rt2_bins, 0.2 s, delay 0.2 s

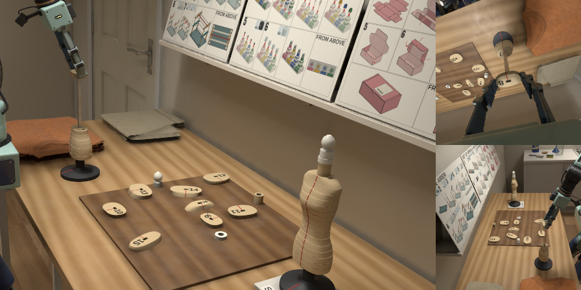R 331 242 318, 38 -1 -93, 4 100 0, 61. Base. Camera -115 -1189 634, 51 79 -33, 85 -52 7

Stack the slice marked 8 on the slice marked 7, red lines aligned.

0 128 129 124 128 128 128 150 128 128 128
